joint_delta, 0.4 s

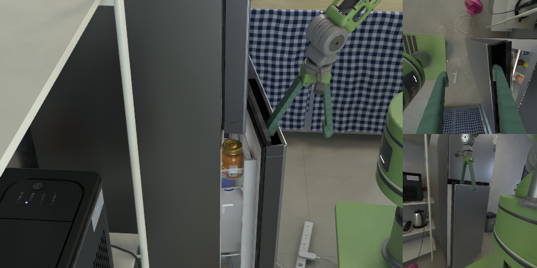R joints -28 11 125 -15 42 -63, 475 151 545, 13 -13 -98, 97 21 10, 140. Torso joints 96. Camera 541 1515 1484, 12 -81 -58, -99 -14 -1

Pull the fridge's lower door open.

R550452530584599267500
